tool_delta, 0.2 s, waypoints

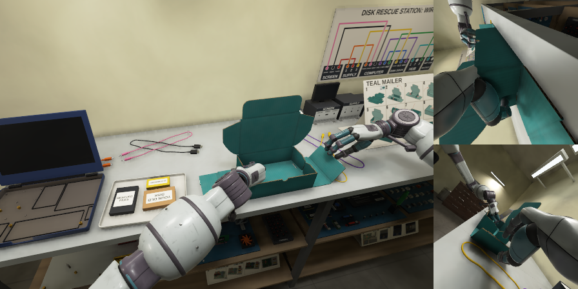R 448 512 645, -63 78 5, -77 -61 -19, 39, tips 21 26 153, 30 85 155, 6 86 154. L 87 551 603, -26 44 86, -96 -1 -29, 0, tips 24 -43 134, 28 -61 134, 8 -58 77. Base. Camera 586, -1 58 81, 100 2 0

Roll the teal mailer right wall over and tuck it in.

R501500512502501501491t500505500i500494500m500495500 L509501513501491498500t504479489i503514489m500501502 B500500500
